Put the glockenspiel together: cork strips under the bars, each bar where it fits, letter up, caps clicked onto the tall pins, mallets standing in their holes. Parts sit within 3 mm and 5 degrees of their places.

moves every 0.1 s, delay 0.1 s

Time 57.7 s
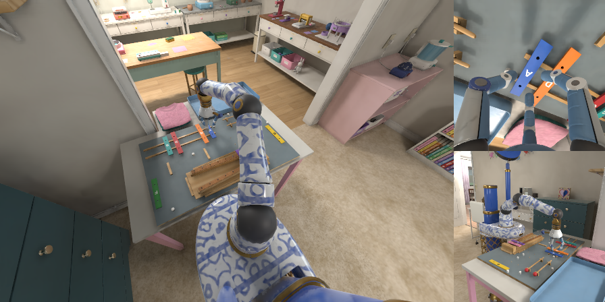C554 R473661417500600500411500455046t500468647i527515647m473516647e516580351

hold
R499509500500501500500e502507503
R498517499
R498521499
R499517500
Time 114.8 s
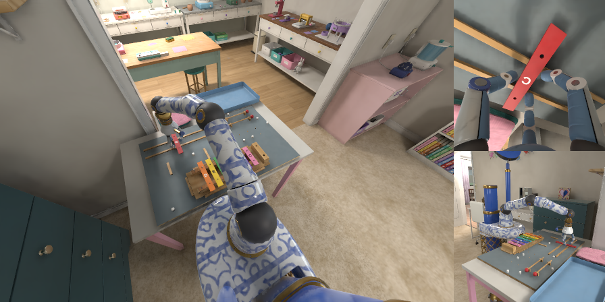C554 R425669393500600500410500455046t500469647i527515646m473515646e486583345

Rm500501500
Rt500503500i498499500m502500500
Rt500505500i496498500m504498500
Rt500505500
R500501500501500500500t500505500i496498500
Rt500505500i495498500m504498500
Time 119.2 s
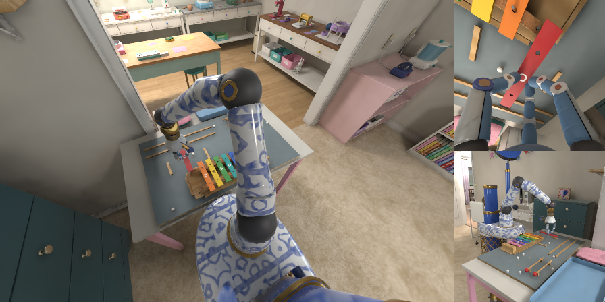C554 R447654350499600501410500456010t500474646i506503646m496503646e510546323

R529502446t500516493i482490487m519489486
R526503452498500499500t500517493i481490486m520488485
R519503464t500518492i480489485m521488484
R512502477i479489484m522487483
R506501489t500519491i478488483m522487482
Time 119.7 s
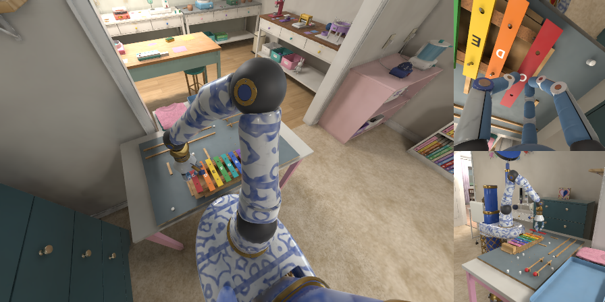C554 R458655330500600501410500456009t500474646i506503646m496503646e513537310

R502500496t500520491i477487482m523486481
Rt500521490i476487481m524486480
Rt500522490i475486480m525485479
R501500500t500523489i475486479m526485478
R505501502501499500500i474485478m526484477
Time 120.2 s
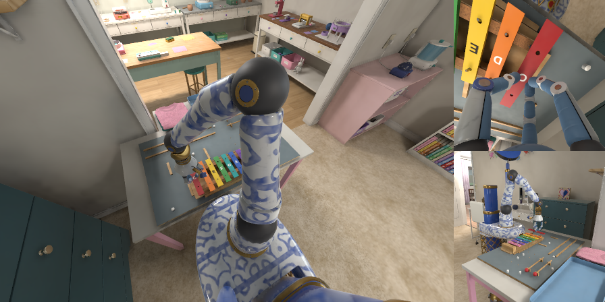C554 R460656328500600499410500456009t500474646i506503646m496503646e514536308

R508503504502499501500t500524488i473485477m527484475
R507505504502499501500t500525488i472484476m528483475
R503506502t500526487i472484475m529483473
R501507500i471484474m529482472
R501507500t500527486i470483473m530482471
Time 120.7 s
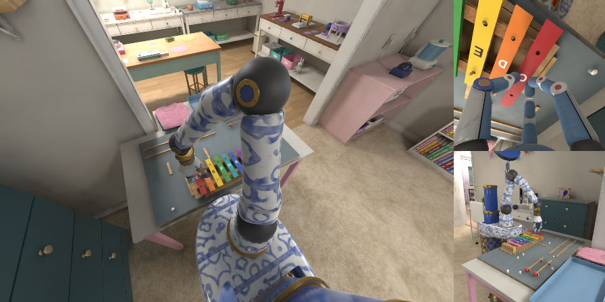C554 R462658329499600502411500454009t500474646i506503646m496503646e514536308

R500507500
R500507500
R500505500
hold
hold
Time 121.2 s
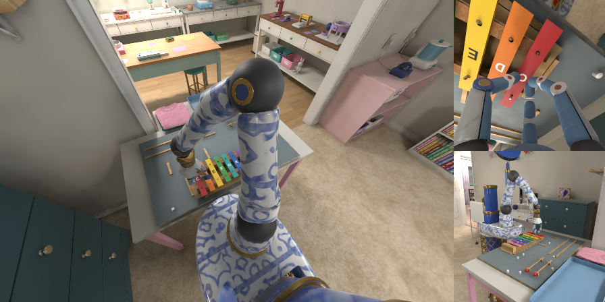C554 R462661329499600502411500454009t500474646i506503645m496503646e513537311

R500500500i471483473
Rt500520490i481489483m519488482
Rt500507497i502501496m497501496
R500501500t500497500i518510501m480510500
Rt500496501i519511502m479511502
Rt500494501
Rt500494501
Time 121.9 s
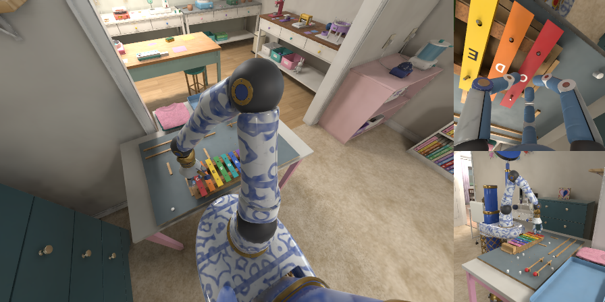C554 R462662329499600502411500454033t500474646i520512646m480512646e513537311

Rt500495501
Rt500496501
R500499500t500498501
hold
Rt500501500
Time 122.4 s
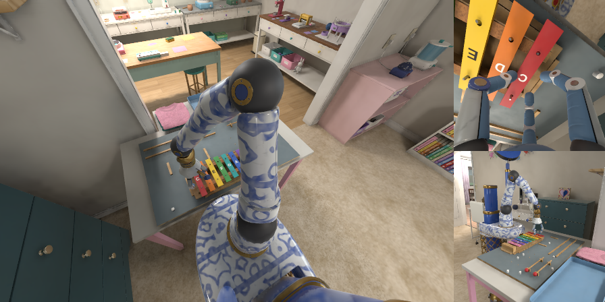C554 R462661329499600502411500454044t500468647i525515646m475514647e513537311

Rt500502500
hold
Rt500502500
R500498500t500504499i498499500m503499500
R499491499t500506499i496498500m504498500
R497484496t500506500m504497500
R488482482i496498500m503498500
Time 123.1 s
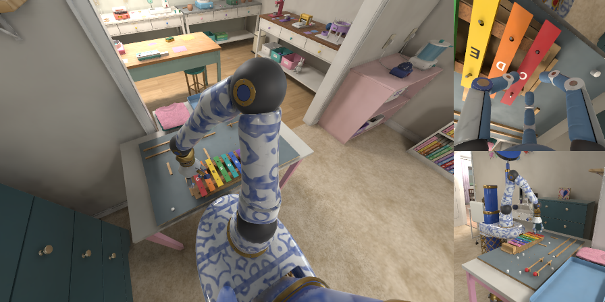C554 R462658329499600502411500454035t500475646i522513646m478513647e514536308

R477484467t500505498i493496497m508495497
R469491456499500499500t500501500i499499500m501499500
R465499451
R467510454498501500500i502501502
R472517459
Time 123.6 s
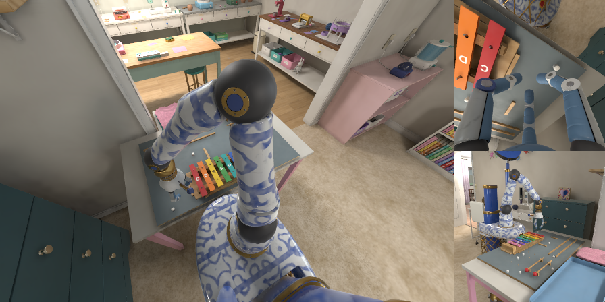C554 R448654309500600502411501455029t500477646i520511646m481511646e507534302

R481518472
R488514482499500500500e481510510
R495508491
hold
hold
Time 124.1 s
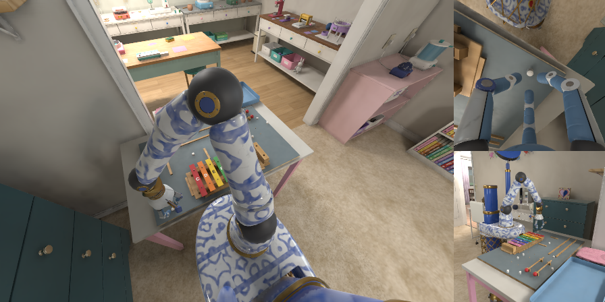C554 R441661298501600500410501455030t500477647i520512647m480511647e495539306

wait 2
R500500500
R500503500
R500508499
R501513499
R501517499
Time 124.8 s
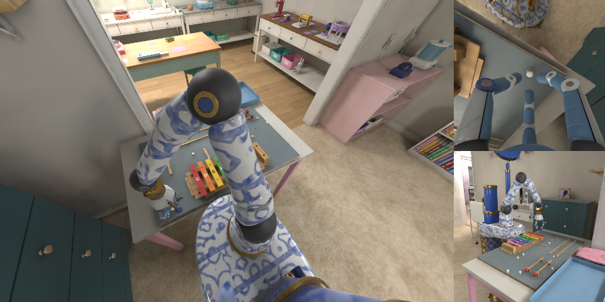C554 R441663298500600500411500455030t500477647i520512647m480511647e494540307

R501517499
R500513499
R500508500
hold
hold
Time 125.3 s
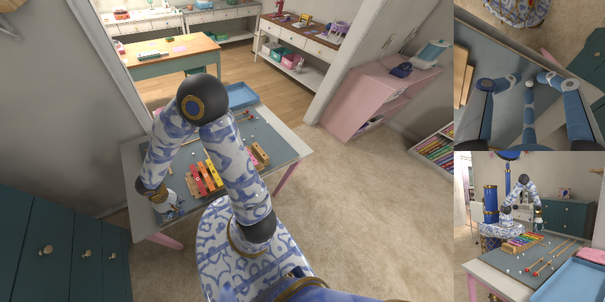C554 R441670298500600500411500455030t500477647i520512647m480511647e488543309

hold
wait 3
R499499501
hold
R500500500
hold
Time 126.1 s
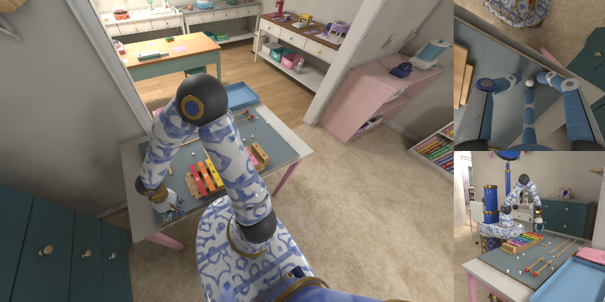C554 R441670298500600500411500455030t500477647i520512647m480511647e489543309

Rt500503500i497498500m503499500
Rt500505500i495497500m504498500
R501500499t500505500m505498500
Rt500505500i495497500m505498500
Rt500505500i495497500m505498500
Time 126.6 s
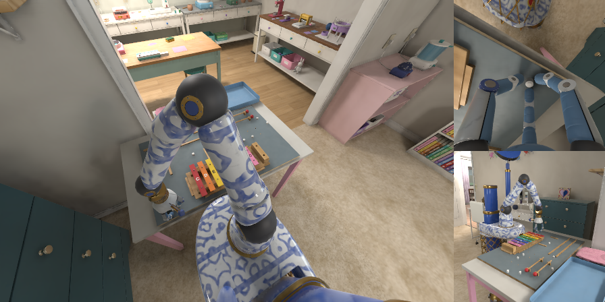C554 R441670298500600500411500455020t500482647i516509647m484509647e488543309

Rt500505500i495497500m504497500
Rt500505500i495497500m504497500
Rt500505500i495497500m505497500
Rt500503499i495497498m504498498
Rt500508495i488493492m511494493
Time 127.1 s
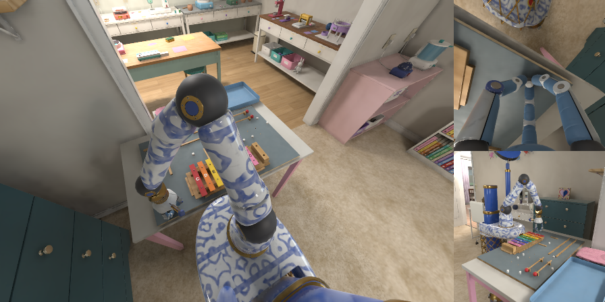C554 R441670298500600500411500455011t500487648i511507648m488507648e489543309

Rt500513492i482490487m517490488
Rt500515491i481489486m519489487
Ri482490488
R500500500m518490488
R500499500
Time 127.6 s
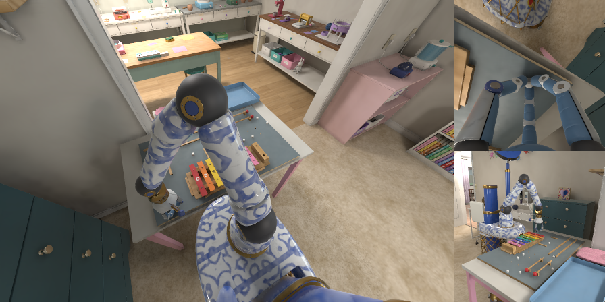C554 R441670298500600500411500455008t500488646i510506646m489506646e488543309

R500493500
R500486500
R501478502
R502473506
R507472518
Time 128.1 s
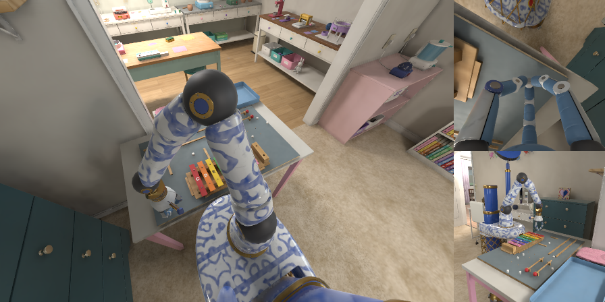C554 R441664298500600500411500455008t500488646i510506646m489506646e493540307

R513474532
R518483545
R521492553
R522498556
R523500556
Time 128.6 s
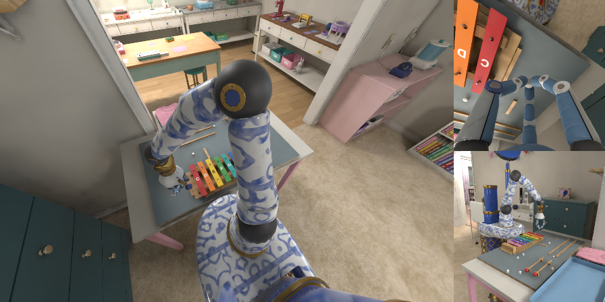C554 R449654319500600500411500455008t500488646i510506646m489506646e507536307

R521501551e518508520
R518502544
R513503532
R508502520
R504501510i483489488m518489488
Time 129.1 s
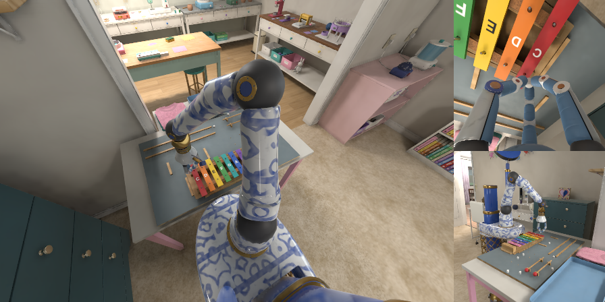C554 R459655342500600499411500455008t500488646i510506646m489506646e515540317

hold
hold
hold
R503504498503500502500
R504508496504500504500
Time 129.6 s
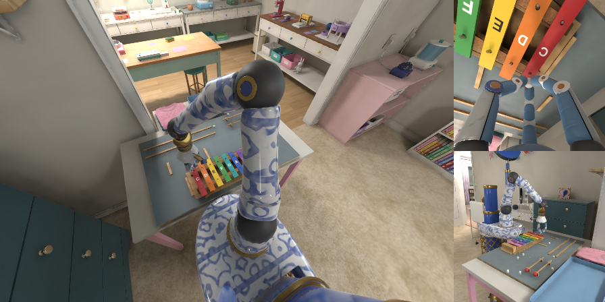C554 R459656343500600500411500455008t500488646i510505646m489506646e516540317

R504508496503500504500
R502507498
R500504499
hold
R500500500
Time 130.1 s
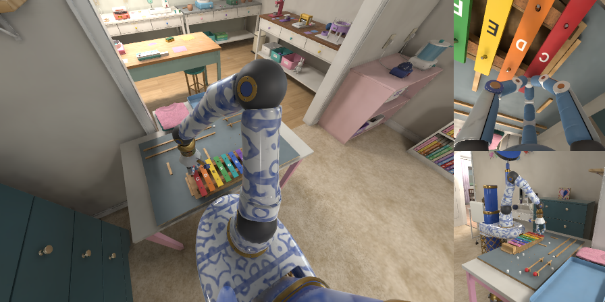C554 R460659341496600504411498455008t500488646i510505646m489506646e516539315

hold
R500501500
R500503500
R500505500
R500506500
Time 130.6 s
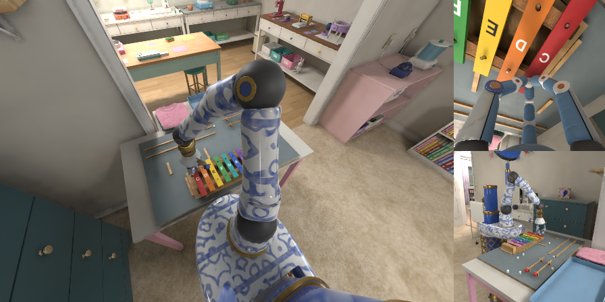C554 R460660342496600504411498455008t500488646i510505646m489506646e515540316

R500506500
R500506500
hold
hold
R500500500
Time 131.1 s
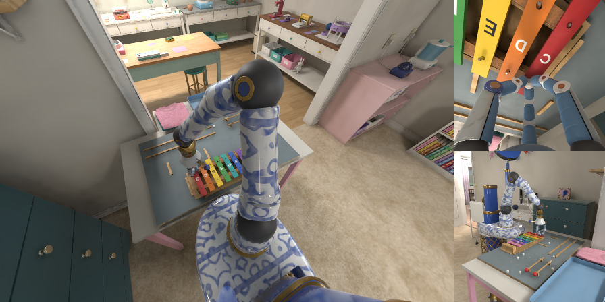C554 R460661342496600504411498455008t500488646i510505646m489506646e515540317

R500497500
R500497499
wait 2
R500500500t500507497i491495495m509494495
R500501500t500501500i499500500m501500500
Rt500499500i501500500m499501500
Rt500499500i501501500m499501500
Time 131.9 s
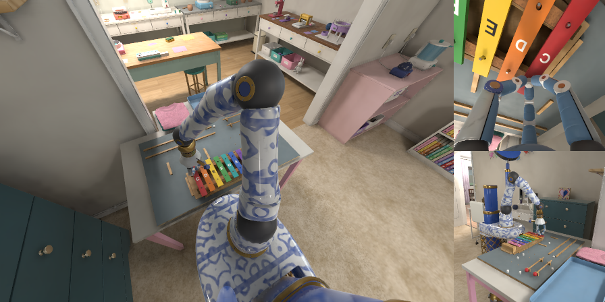C554 R460660342496600504411498455011t500486646i512506647m487507647e515540316

R500500500t500498499i502501499m499501499
Rt500497499i502501499m498501499
Rt500491500i508505500m493504500
Rt500492501
Rt500495501
R500497500
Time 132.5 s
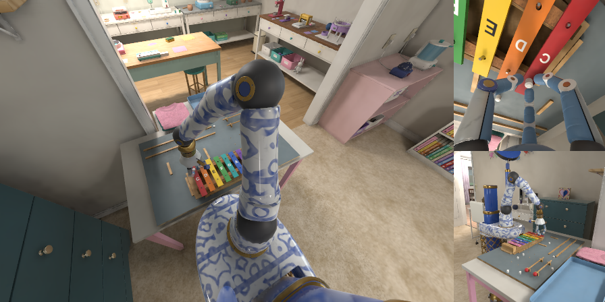C554 R460660342496600504411498455027t500478646i518510646m481510646e515540316

R500491501
R499486507
R496484520499500499500
R492486535
R490492547498500498500
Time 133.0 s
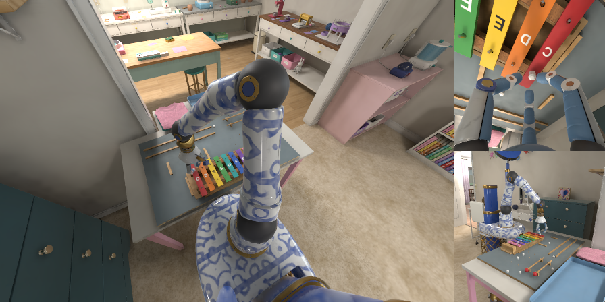C554 R459655345496600504411498455030t500477647i520511646m480511646e517540316

R490498551498500498500
R490502548499500498500
R492504539500500498500
R494503527500500499500
R496503517
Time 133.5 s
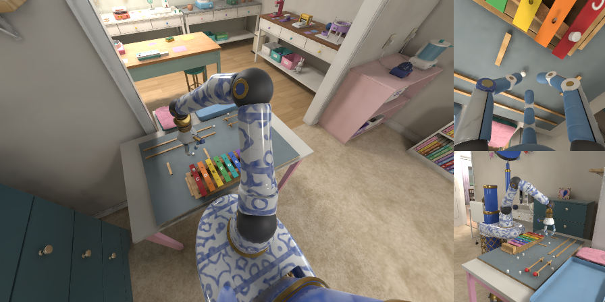C554 R454654370500600500411500455030t500477647i520511646m480511646e513552332

hold
hold
R500499500
hold
R500503500
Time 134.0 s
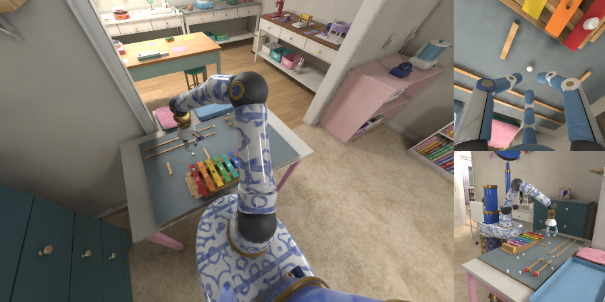C554 R454655373500600500411500455030t500477647i520511646m480511646e513553333

R500511499
R501521499
R501530499e497514512
R500532499
R500525499
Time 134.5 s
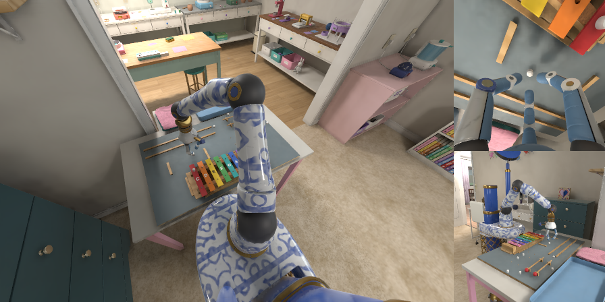C554 R454665373500600500411500455030t500477647i520511646m480511646e511558337

R500515499
R500506500
hold
hold
Rt500502500i499500500m501500500
Rt500505500i496498500m504498500
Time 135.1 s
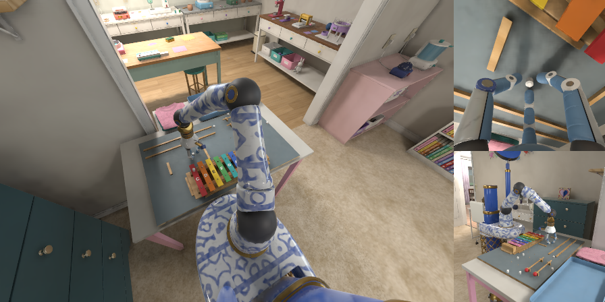C554 R454670373500600500411500455030t500477647i520511646m480511646e510560339

Rt500505500
Rt500505500i496498500m504498500
Rt500505500i496498500m504498500
Rt500505500i496498500m504498500
Rt500505500i496498500m504497500
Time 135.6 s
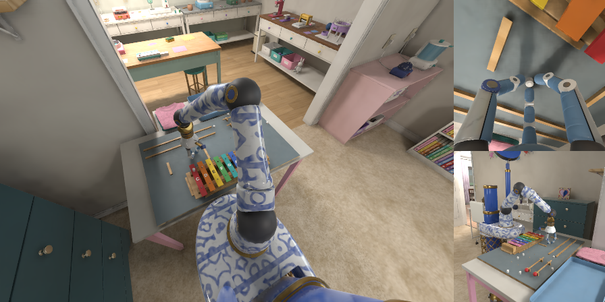C554 R454670373500600500411500455017t500485647i515509646m485509647e510560339

Rt500505500i496498500m504497500
Rt500505500i496498500m504497500
Rt500503498i497498498m503498498
Rt500508495i490494494m510494494
Rt500513492i483490489m517490489
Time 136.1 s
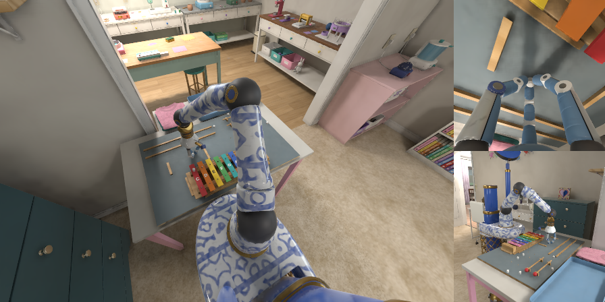C554 R454670373500600500411500455010t500489647i512507647m488507647e510560339

Rt500514492i482489488m519490488
R500493500
R500485500
R502475498
R504469494i482491489
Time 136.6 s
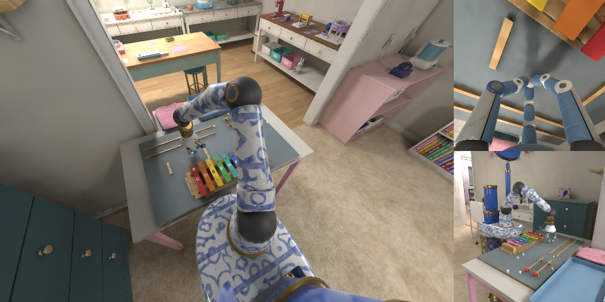C554 R454666373500600500411500455008t500490646i512506646m489506646e512557336

R512470479
R521476462
R527486452
R528496451e516474467
R523502461e511483475
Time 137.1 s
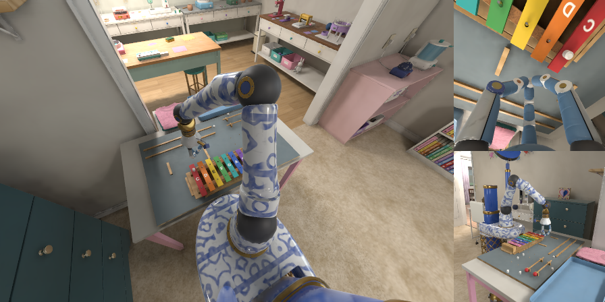C554 R463654357500600501411500455008t500490646i511507646m489506646e519542320

R516503474
R508503486
hold
hold
hold
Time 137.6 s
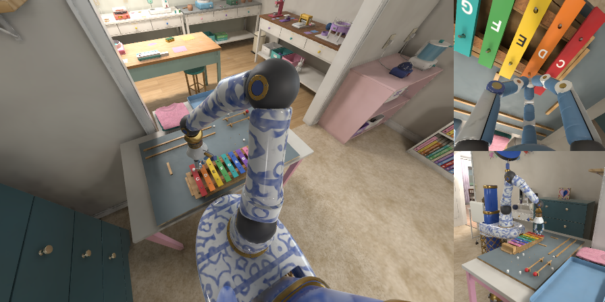C554 R468655347500600501411500455008t500490646i511507646m489506646e521539315

R503503499500500502500
R506506498501500505500m519492488
R506508498
R502507499500500502500
R500505500
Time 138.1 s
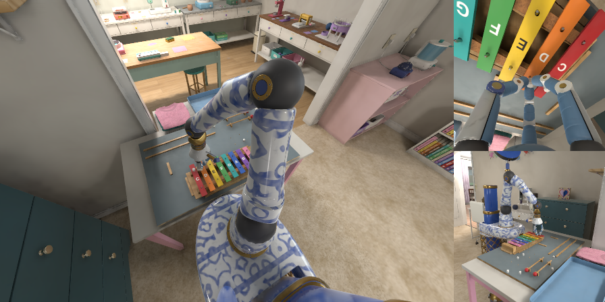C554 R470658346495600501411496455008t500490646i511507646m489506646e523539315

R500502500
hold
hold
R500502500
R500505500
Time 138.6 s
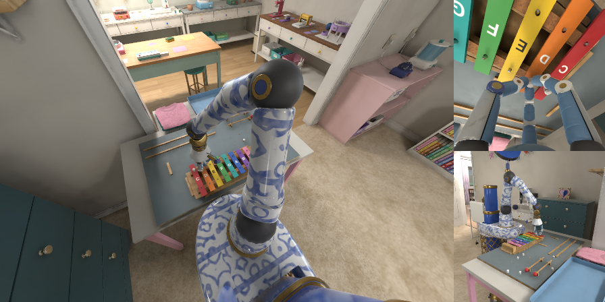C554 R470659346495600501411496455008t500490646i511507646m489506646e523540316

R500507500
R500506500
hold
hold
R500500500
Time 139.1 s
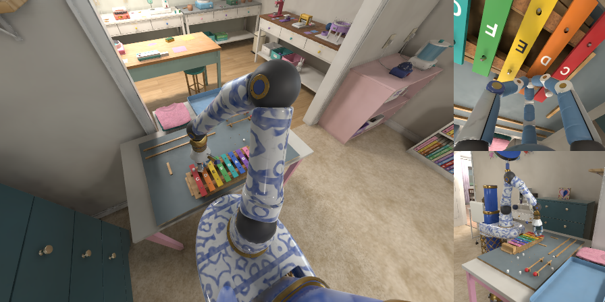C554 R470661347495600501411496455008t500490645i511506646m489506645e522540317

R500496499
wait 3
R499499500t500509496i486493492m515494492
R500500500t500503499i495497498m505498498
Rt500499500i501500500m499500500
R500499500i501501500m499501500
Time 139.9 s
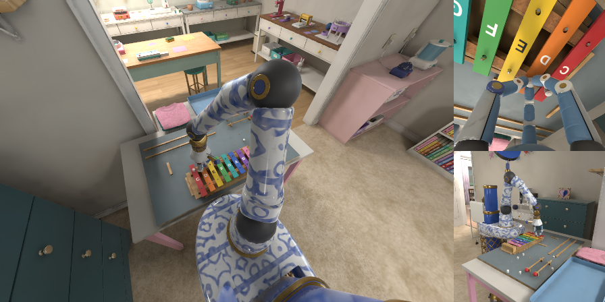C554 R470660346495600501411496455009t500489646i512507646m488506646e522540316

Rt500498499i501501499m499501499
Rt500498499i502501499m498501499
Rt500493500i505503500m495503500
Rt500491501i507504501m493504501
Rt500492501i505503501m495503501
R500498501
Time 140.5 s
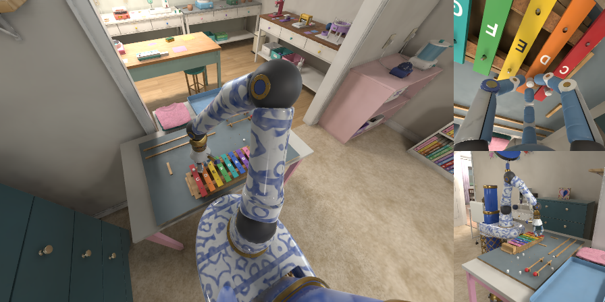C554 R470660346495600501411496455022t500482646i517510646m483509646e523540316

R500491503t500498500m499501500
R501485510500501500500
R504485527500504499500
R506489545500506499500
R507494558499507499500
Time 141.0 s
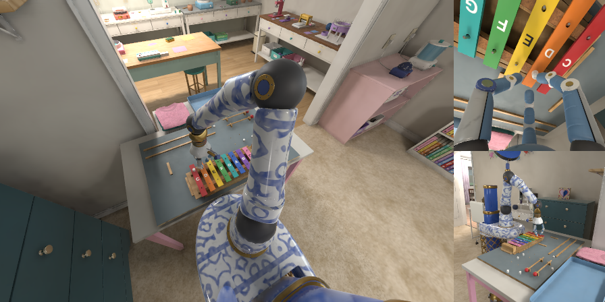C554 R471655352495600501410496457029t500477646i520511647m480511647e524539316

R508497564500508499500
R508499565500508499500
R508500566500508499500
R509501567501508498500e497533534
R508501566501508498500
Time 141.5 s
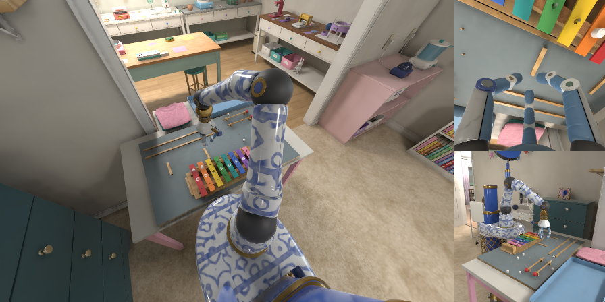C554 R475653387497600499404497471030t500477646i520511647m480511647e525556335

R508503566501509499500
R508506564501508499500
R507513558501507499500
R506518550502506499500
R504518536502505499500
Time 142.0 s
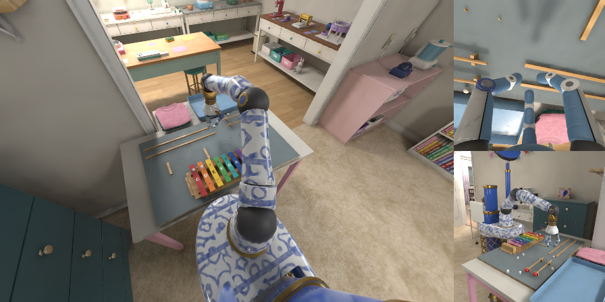C554 R479655417499600498401499484030t500477646i520511647m480511647e518574348

R502513522502503499500
R501507510
hold
hold
hold
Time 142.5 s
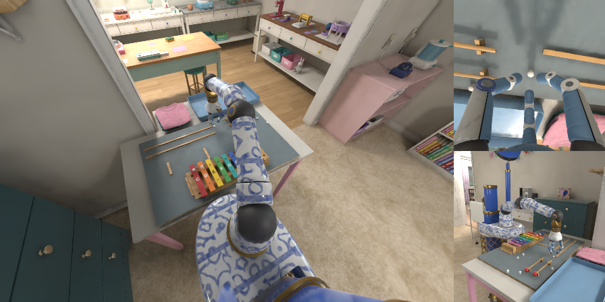C554 R481661427500600500401500488030t500477646i520511647m480511647e512587353

R499506500
R498511500
R498516499
R499517499
R500515499
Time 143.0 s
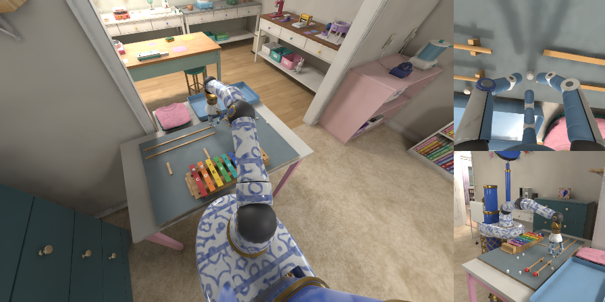C554 R480666427500600500401500488030t500477646i520511647m480511647e512589354

R500512500
R500506500
hold
hold
Rt500503500i498499500m502499500
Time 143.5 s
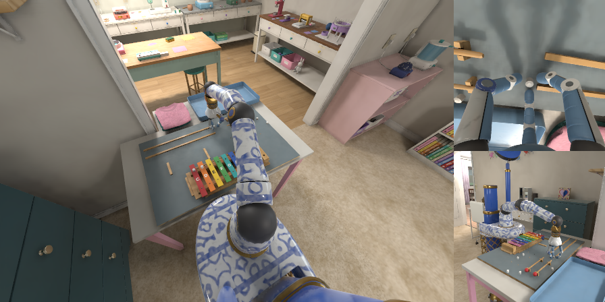C554 R480670427500600500401500488030t500477646i520511647m480511647e512590354

R500500500t500505500i496497500m504498500
hold
Rt500505500i495497500m504498500
Rt500505500i495498500m504497500
Rt500505500i495498500m504497500
Rt500505500i495497500m504497500
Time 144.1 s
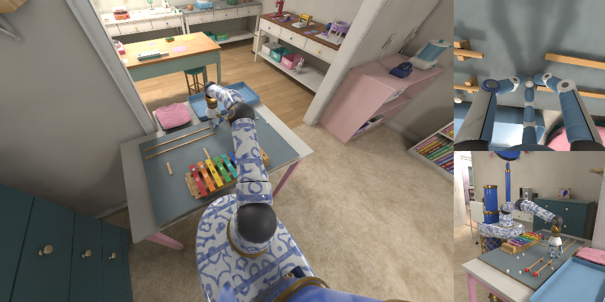C554 R480670427500600500401500488017t500484647i514508647m485509647e512590354

Rt500505500i495497500m505498500
Rt500501499i498499499m502500499
Rt500506497i492495495m508496495
Rt500511493i485491489m515491490
Rt500515492i481489487m519489488
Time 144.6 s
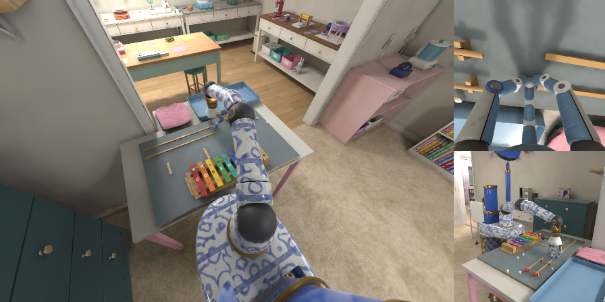C554 R480670427500600500401500488010t500488646i511506647m488507646e512590354

R500498500
R500493500i482491489
R500485500
R500477498
R500472493
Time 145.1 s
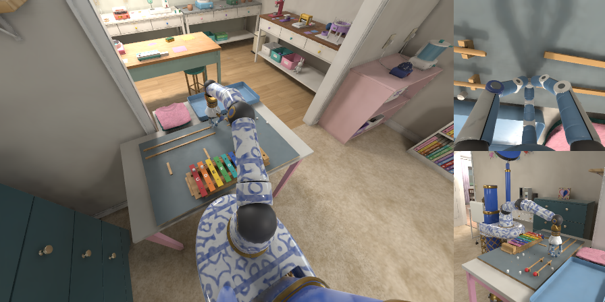C554 R480666427500600500401500488008t500489646i510506646m488507646e512587353

R500471479
R499474463e523454481
R499483448
R499492441
R499497438
